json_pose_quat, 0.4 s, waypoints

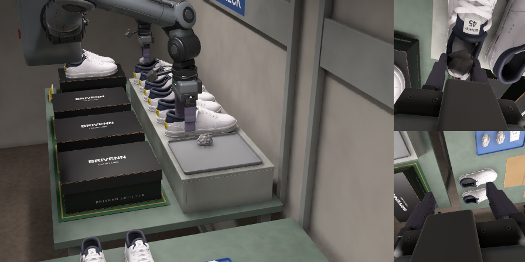R 331 -489 434, 0 0 -100, 0 -100 0, 94. L 445 711 261, 0 0 -100, 4 -100 0, 44. Base. Camera -6 -1771 1004, 25 87 -42, 96 -28 0
{"right": {"position": [0.331, -0.489, 0.434], "rotation": [0.000, 1.000, 0.000, 0.000], "gripper": 0.094}, "left": {"position": [0.445, 0.711, 0.261], "rotation": [0.002, 1.000, 0.019, -0.002], "gripper": 0.044}, "base": [0.000, 0.000, 0.000]}

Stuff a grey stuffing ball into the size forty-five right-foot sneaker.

{"left": {"position": [0.446, 0.711, 0.242], "rotation": [0.001, 1.000, 0.019, 0.000], "gripper": 0.056}}
